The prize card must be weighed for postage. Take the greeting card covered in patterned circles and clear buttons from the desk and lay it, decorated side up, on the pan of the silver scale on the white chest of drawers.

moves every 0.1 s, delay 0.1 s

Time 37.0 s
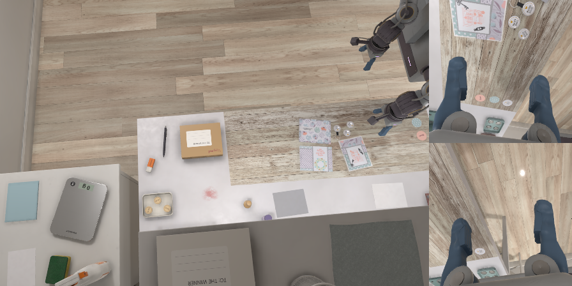C575 R656786413500600500492500600072e670706468 L656777342500600500492500600072e694699387

hold
B501499504
B503497515
B506493529
B510490543
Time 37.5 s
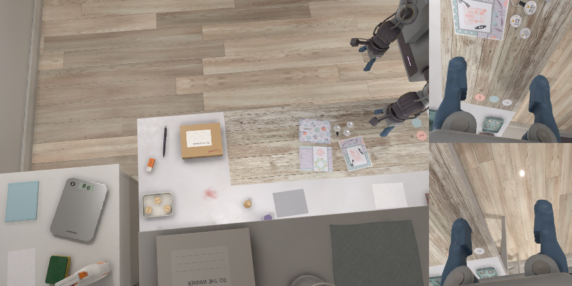C575 R655786412500600500488500599072e667706467 L658777340500600500487500599072e695699387

B513487555
B515485565
B516484571
B517483574
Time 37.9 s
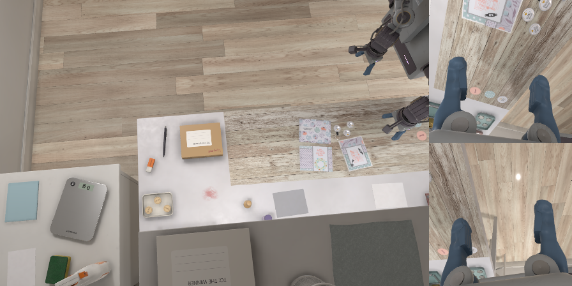C575 R652786405500600500467500594072e654706463 L670777336500600500467500594072e696699389

B517483573
B516484570
B514486564
B512488554
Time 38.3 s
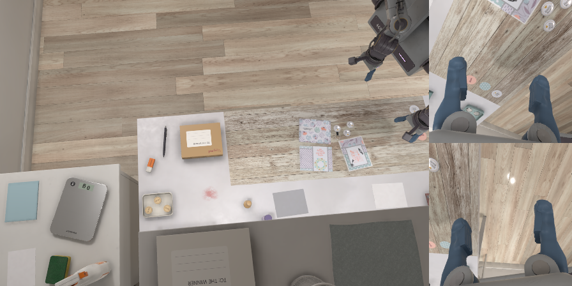C575 R651786399500600500450500587072e641706455 L681777334500600500450500587072e697699391

B510490542
B507493529
B503497514
hold
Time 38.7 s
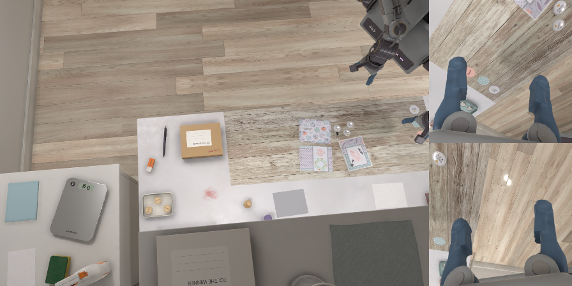C575 R650786396500600500442500582072e635706450 L687777334500600500442500582072e697699392

hold
hold
hold
hold
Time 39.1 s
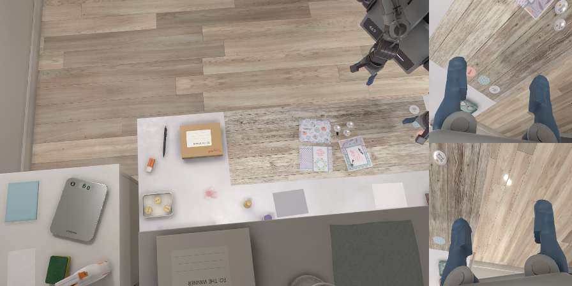C575 R651786396500600500443500582072e635706451 L687777334500600500442500582072e697699392

R494505491495504498463
R486510480490507496500
R477517468485510495500
R470521460484511494500
R466525456483511494500
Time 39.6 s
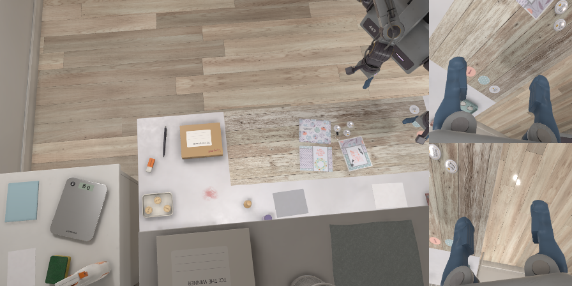C575 R646789389503599490449511585057e629710449 L687777334500600500442500582072e697699392

R464526453483511494500
R464528453482511495500
R464528453482512495500
R465530454482512495500
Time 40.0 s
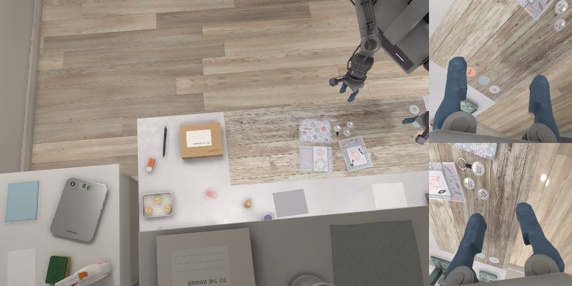C575 R635798374508595471461530587035e621719443 L687777334500600500442500582072e697699392

R465530454482512494500
R465531455482511494500
R465532456483511494500
R465533456483511495500
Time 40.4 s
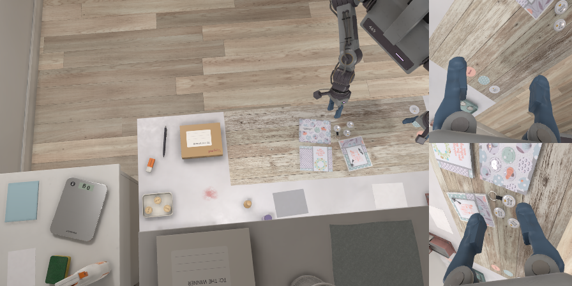C575 R622809358510586451476550583035e614732438 L687777334500600500442500582072e697699392

R467534458482512495500
R472529464482512495500
R478523473483511495500
R486514484488508496500
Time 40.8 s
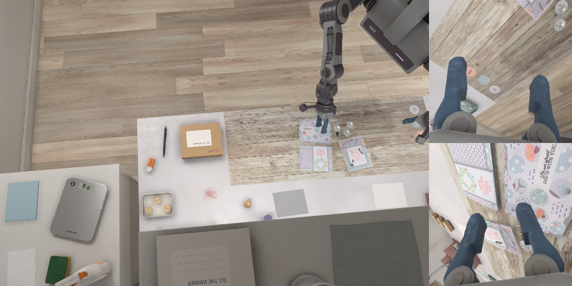C575 R614817346508577436488564576035e610747435 L687777334500600500442500582072e697699392

R492507492492505498500
hold
hold
hold
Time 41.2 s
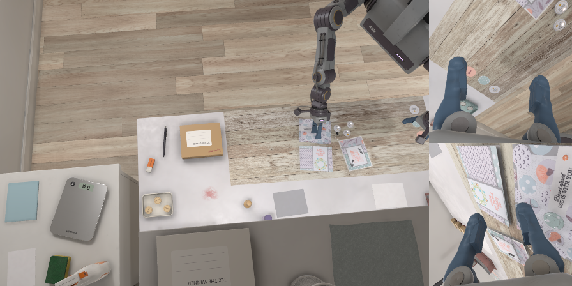C575 R611820343506571430494571570035e609750435 L687777334500600500442500582072e697699392

hold
R503511501
R504520501
R504523501
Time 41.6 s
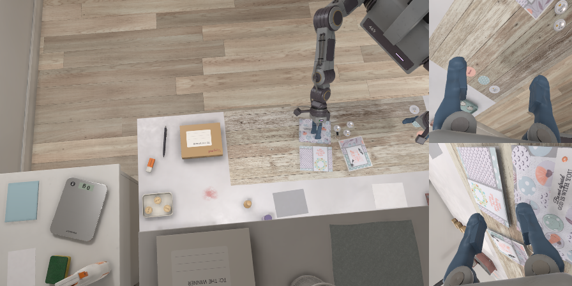C575 R612823343506571429494571570035e609752435 L687777334500600500442500582072e697699392

R502518502
R500511509
R499505518
R497502532
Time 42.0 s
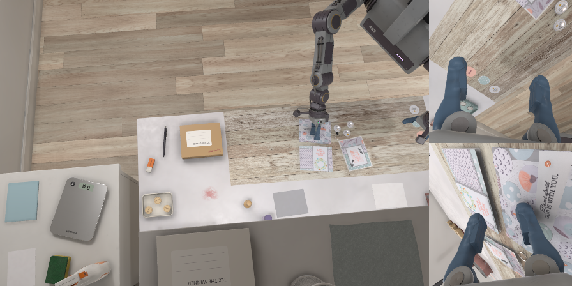C575 R612827346506570429494571570035e608754435 L687777334500600500442500582072e697699392

R496502545501500500500
R496502554
R496502556
R497502550
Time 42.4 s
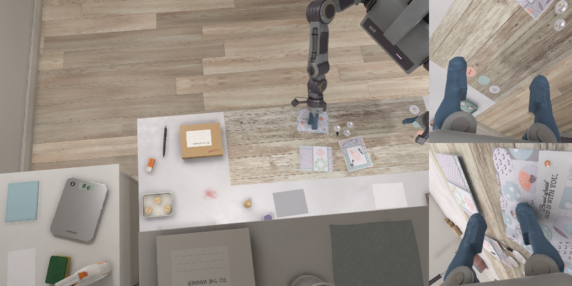C575 R611827361505570429494571570035e601749446 L687777334500600500442500582072e697699392

R498502540
R499502525
R500502513
hold
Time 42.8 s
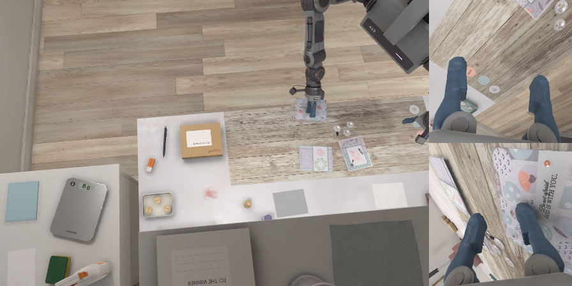C575 R610827371505570429494571570034e598746453 L687777334500600500442500582072e697699392

hold
hold
R500495502497500499500
R500488505493500499500e493501516
R501482519487500499500e486504536
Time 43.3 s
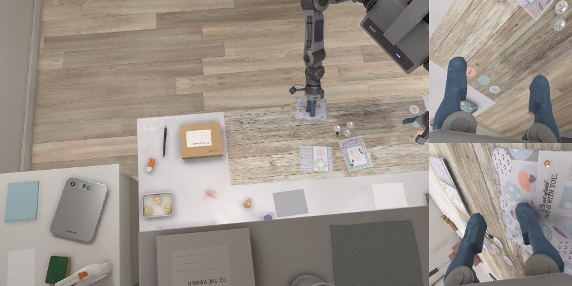C575 R610826371506569428494572569035e597746455 L687777334500600500442500582072e697699392

R503481535481500499500e482510553
R505487552478499498500e481521569
R507494560476500498500e485533574
R506505554475500497500
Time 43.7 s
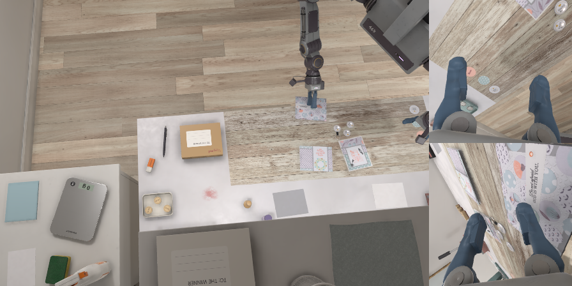C575 R611821383508554416495584554035e591752474 L687777334500600500442500582072e698699392

R504516543475501498500
R501528526475501498500
R499534512476501499500
R500528494482500499500
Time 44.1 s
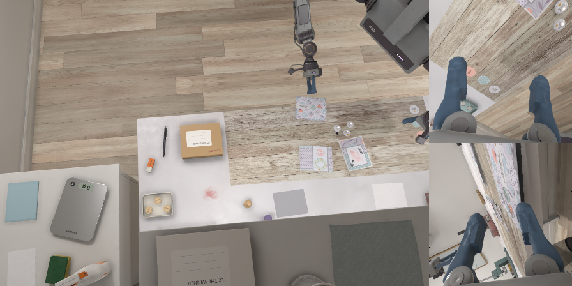C575 R613827395508530405498595530035e591770485 L687777334500600500442500582072e697699392

R502516479489500500500
R503506474
R502502477
R502500486
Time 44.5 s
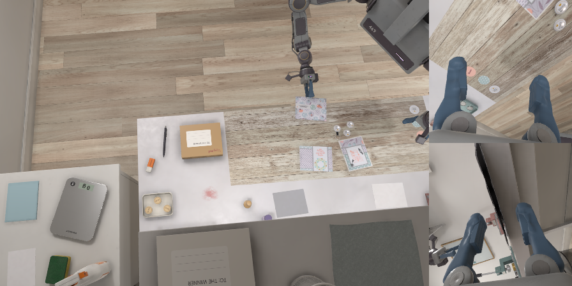C575 R613832389509517402498599517035e593779478 L687777334500600500442500582072e697699392

R501500493
hold
hold
hold
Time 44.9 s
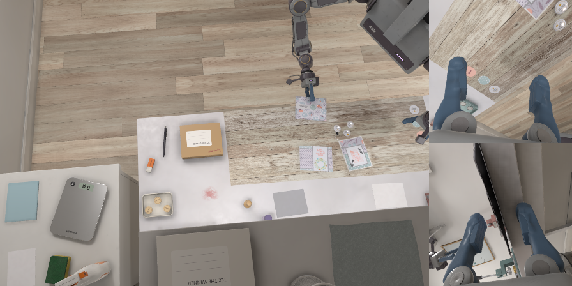C575 R613832387508517402498599517035e593779477 L687777334500600500442500582072e697699392

hold
R500500500500500500465
hold
hold
hold
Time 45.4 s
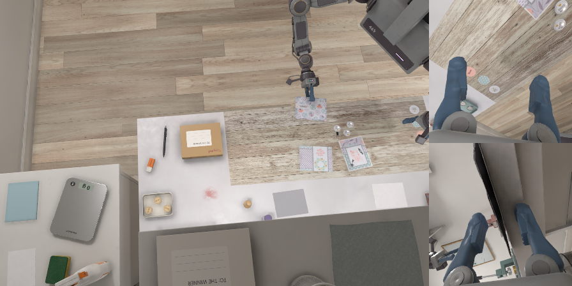C575 R613832387508517402498599517020e593779477 L687777334500600500442500582072e697699392

hold
hold
hold
hold
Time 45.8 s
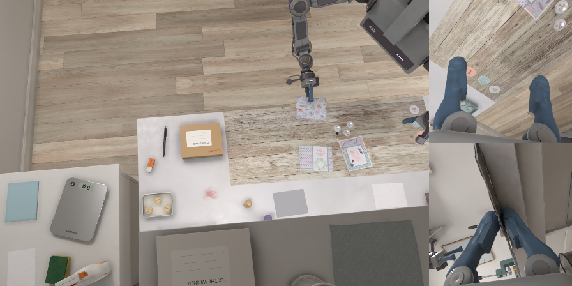C575 R613832387508517402498599517001e593779477 L687777334500600500442500582072e697699392

hold
hold
R500495500502500500500
R500485500505500500500
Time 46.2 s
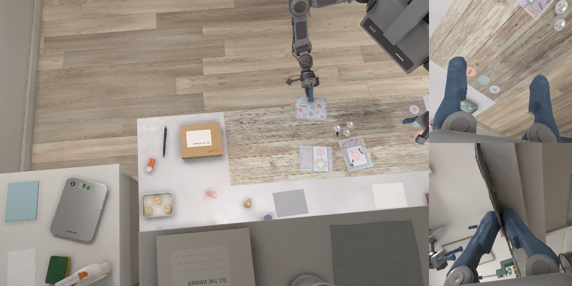C575 R613832387508517402498599517000e593779477 L687777334500600500442500582072e697699392

R497470498510500501500
R493454496515500501500
R490447493516500502500
R487451492514500501500
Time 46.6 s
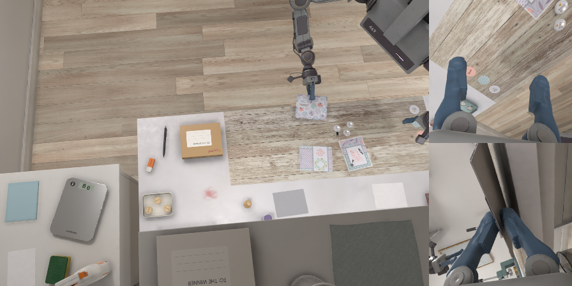C575 R612822386508528404498596528000e590763479 L687777334500600500442500582072e697699392

R485459490510500501500
R484465489507500501500
R479462485505500501500
R471456480
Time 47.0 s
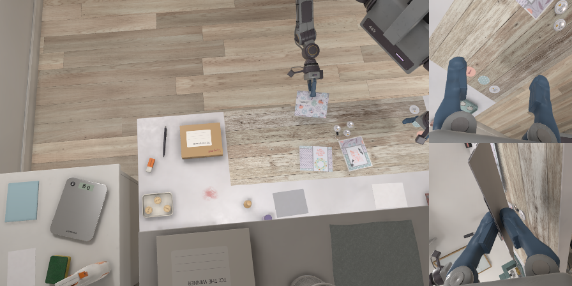C575 R607809383508539408497592539000e592748479 L687777334500600500442500582072e697699392

R463454475
R459458472
R465469476
R479481484
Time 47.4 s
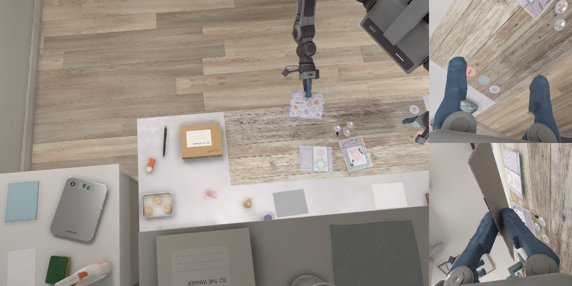C575 R594794374508541409496591541000e594740476 L687777334500600500442500582072e697699392

R490491493
R497497498
hold
hold
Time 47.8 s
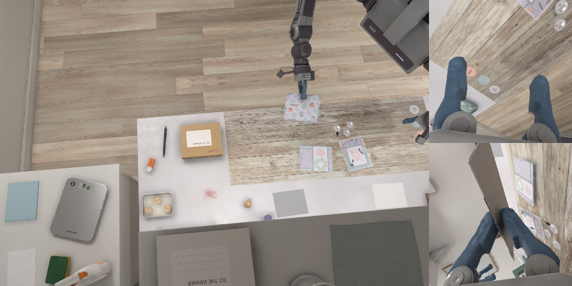C575 R592791372507541409496591541000e594739475 L687777334500600500442500582072e697699392

hold
B502498501
B505495502
B509492503
B513488505
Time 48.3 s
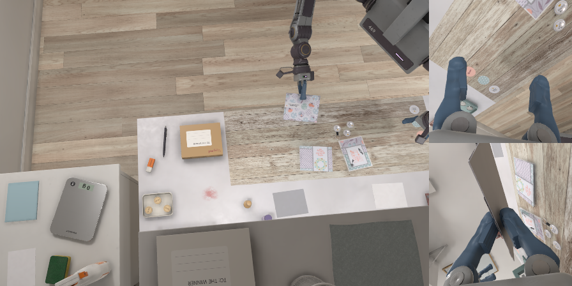C575 R590792372508541409496591541000e591739475 L685777334500600500442500581072e695699393

B518485507
B522481509
B525478510
B528475511
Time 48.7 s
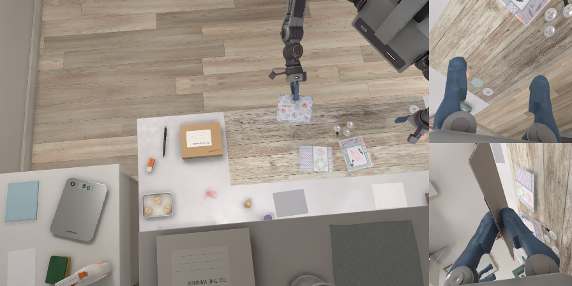C575 R580792371510541409495591540000e579739474 L676777335500600500440500580072e685699394

B531472512
B535469514
B538467515
B541465516
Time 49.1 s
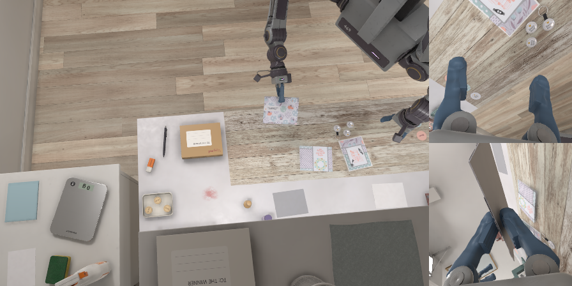C575 R563792368514541410494591540000e558739471 L660777337500600500437500577072e667699395

B543462517
B546460518
B548458519
B550456520
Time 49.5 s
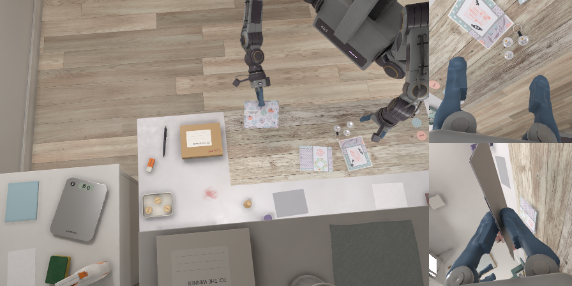C575 R544792364518541410492591540000e531739466 L643777337500600500433500574072e643699396

B552455521
B554454521
B555452521
B556451522
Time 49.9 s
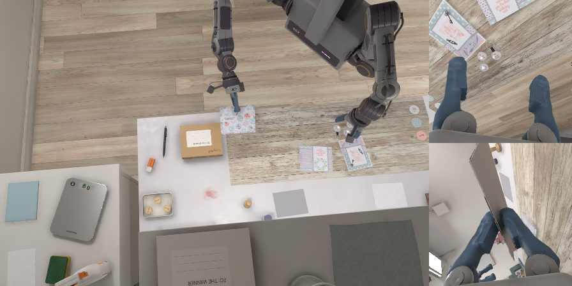C575 R516792356524541412489591539000e499739458 L616777337500600500428500570072e616699396

B556451522
B557451522
B557451523
B557451523
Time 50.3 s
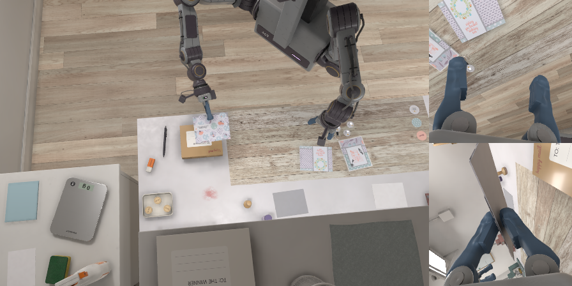C575 R493792349529541413487591538000e466739448 L594777335500600500424500565072e587699393

B556451522
B556452522
B555453521
B553454521
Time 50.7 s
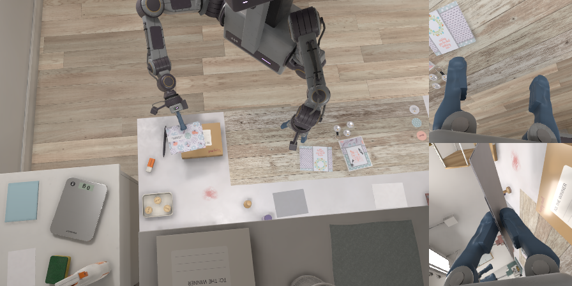C575 R468792338535541416484591537000e434739435 L569777331500600500420500560072e558699389

B551455520
B550456520
B548458519
B546460518
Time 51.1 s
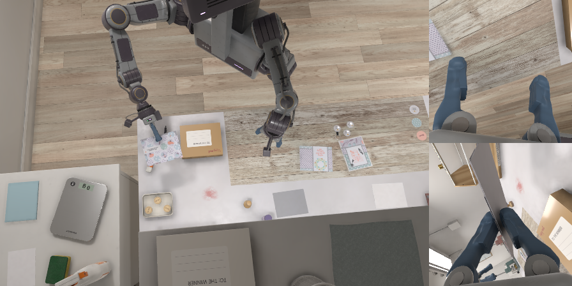C575 R445792327540541418482591536000e406739422 L547777326500600500417500555072e533699384

B543463517
B540465516
B537467515
B534470513
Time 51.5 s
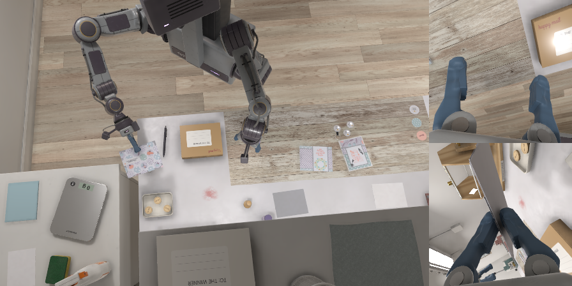C575 R427792317544541420480591535000e384739410 L529777321500600500414500551072e513699378

B531473512
B528476511
B524479510
B520482508
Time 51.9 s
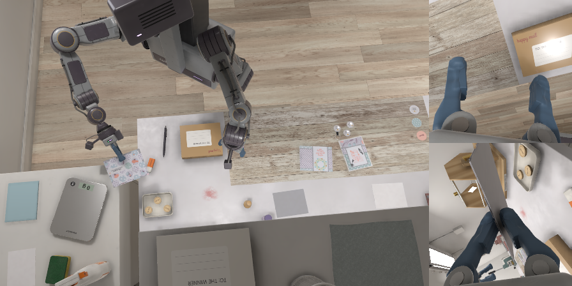C575 R413791308547541422479591535000e369739402 L515777316500600500412500547072e499699373

B516485506
B513489505
B509492504
B505496502
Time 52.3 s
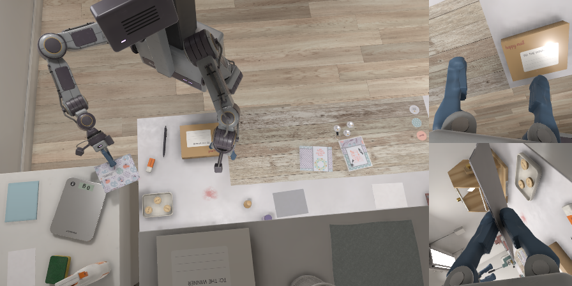C575 R407791305549541423478591534000e362739397 L509777314500600500411500546072e492699371

hold
hold
hold
hold
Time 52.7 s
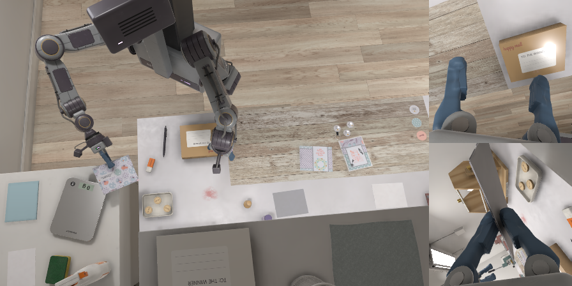C575 R408792304549541423478591534000e362739397 L509777314500600500411500546072e492699371

R491500492500506499500
R482500482500512499500
R470500471499516498500
R462501463499518498500
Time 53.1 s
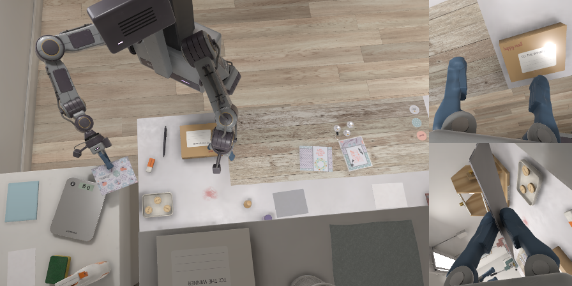C575 R404792301543540419482592536000e362740395 L509777314500600500411500546072e492699371

R457502459499519498500
R456503457499519498500
R456504457499519498500
R456506457499519498500
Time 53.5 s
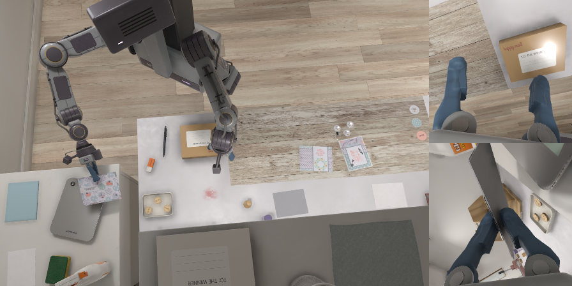C575 R389793286525539411492592538000e365744389 L509777314500600500411500546072e492699371

R456510457499519498500
R458514459499520498500
R466519465499520498500
R475522473499519498500
